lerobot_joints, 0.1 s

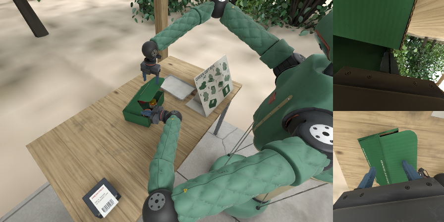R joints 116 27 -118 95 108 -72 -30, 831 -58 249, 7 0 -100, -100 0 -7, 74. L joints 81 43 -106 120 -12 -79 104, 815 117 134, 99 1 -14, -1 100 -1, 2. Torso joints 617. Base. Camera 451 651 843, 24 -62 -74, -94 -35 -1
{"right_j1.pos": 115.8, "right_j2.pos": 26.8, "right_j3.pos": -117.6, "right_j4.pos": 94.6, "right_j5.pos": 108.5, "right_j6.pos": -71.7, "right_j7.pos": -29.8, "right_grip.pos": 67, "left_j1.pos": 81.0, "left_j2.pos": 42.5, "left_j3.pos": -105.6, "left_j4.pos": 119.9, "left_j5.pos": -12.0, "left_j6.pos": -79.3, "left_j7.pos": 104.4, "left_grip.pos": 2, "t1.pos": 617.5, "forward.pos": 0.0, "left.pos": 0.0, "turn_left.pos": 0.0}

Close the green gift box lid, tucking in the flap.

{"right_j1.pos": 114.7, "right_j2.pos": 26.7, "right_j3.pos": -118.6, "right_j4.pos": 95.6, "right_j5.pos": 106.9, "right_j6.pos": -69.9, "right_j7.pos": -28.7, "right_grip.pos": 68, "left_j1.pos": 81.1, "left_j2.pos": 42.5, "left_j3.pos": -105.4, "left_j4.pos": 119.9, "left_j5.pos": -11.1, "left_j6.pos": -79.5, "left_j7.pos": 104.1, "left_grip.pos": 0, "t1.pos": 617.8, "forward.pos": -0.1, "left.pos": -0.1, "turn_left.pos": 0.0}
